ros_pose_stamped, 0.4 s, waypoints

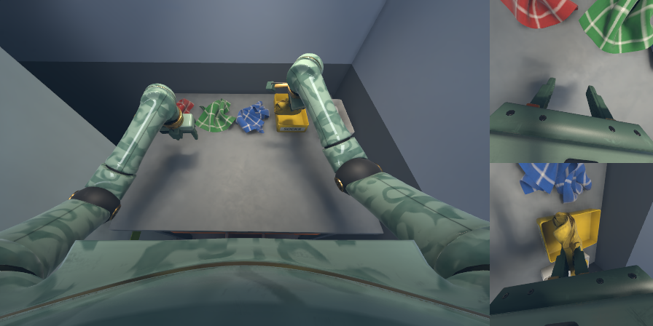R 642 -180 955, 52 -12 -85, 85 16 50, 11. L 522 222 894, 25 1 -97, 4 -100 0, 60. Base. Head 0 60. Camera 124 1 1384, 50 0 -87, 0 -100 0
right_pose: {position: {x: 0.6421, y: -0.1801, z: 0.9554}, orientation: {x: 0.637, y: 0.720, z: 0.131, w: 0.244}}
right_gripper: {position: 0.0109}
left_pose: {position: {x: 0.5224, y: 0.2224, z: 0.8942}, orientation: {x: -0.992, y: -0.018, z: -0.127, w: 0.003}}
left_gripper: {position: 0.0596}
base: {forward: 0.0000, left: 0.0000, turn_left: 0.000}
head: {pan: -0.001, tilt: 1.049}

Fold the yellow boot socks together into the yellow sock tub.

right_pose: {position: {x: 0.6416, y: -0.1806, z: 0.9557}, orientation: {x: 0.637, y: 0.719, z: 0.132, w: 0.245}}
right_gripper: {position: 0.0063}
left_pose: {position: {x: 0.5219, y: 0.2219, z: 0.8946}, orientation: {x: -0.992, y: -0.018, z: -0.127, w: 0.003}}
base: {forward: 0.0124, left: 0.0010, turn_left: 0.015}
